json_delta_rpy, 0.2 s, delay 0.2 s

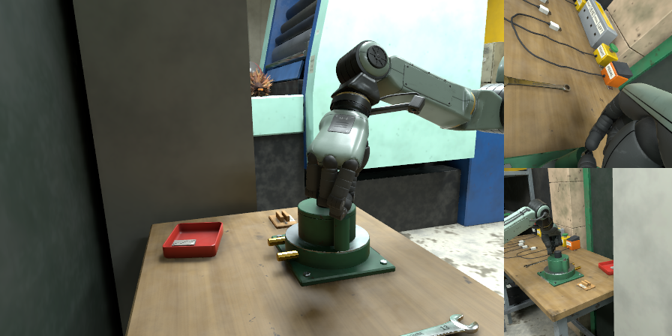R 691 155 916, 9 -7 -99, 61 79 0, 0, tips 23 42 128, 24 69 131, 8 52 84, -13 49 75. Camera 896 643 1110, -14 -97 -21, -99 15 -5

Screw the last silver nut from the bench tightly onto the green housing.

{"arm": {"position": {"x": -0.6, "y": -0.2, "z": 0.3}, "rotation": {"roll": 0.1, "pitch": 0.0, "yaw": -14.9}, "thumb": {"thumb_x": 0.1, "thumb_y": 1.7, "thumb_z": -0.6}, "index": {"index_x": 0.1, "index_y": -1.4, "index_z": -0.5}, "middle": {"middle_x": 0.1, "middle_y": 1.0, "middle_z": -1.6}, "ring": {"ring_x": 0.0, "ring_y": 0.5, "ring_z": -1.8}}}
